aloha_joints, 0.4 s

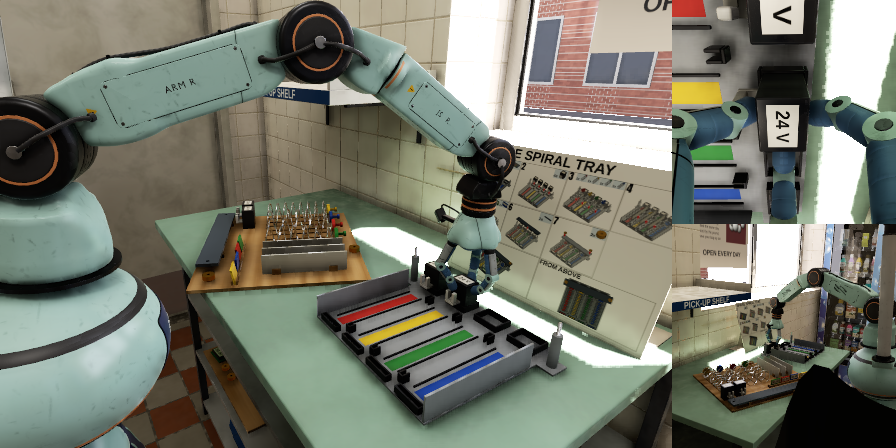R joints 18 61 60 4 54 14, 618 -192 55, 0 3 -100, 83 -55 -1, 31, tips 0 -26 145, 19 13 145, -18 10 143. Torso joints 313. Base. Camera 8 -653 451, 52 78 -35, 83 -56 0
[0.307, 1.073, 1.048, 0.070, 0.947, 0.236, 0.21, 0.000, -0.026, 0.145, 0.019, 0.013, 0.145, -0.018, 0.010, 0.143, 0.313, 0.000, 0.000, 0.000]

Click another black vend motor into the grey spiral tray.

[0.307, 1.072, 1.049, 0.070, 0.946, 0.236, 0.26, 0.000, -0.030, 0.145, 0.023, 0.014, 0.145, -0.021, 0.012, 0.143, 0.313, 0.000, 0.000, 0.000]
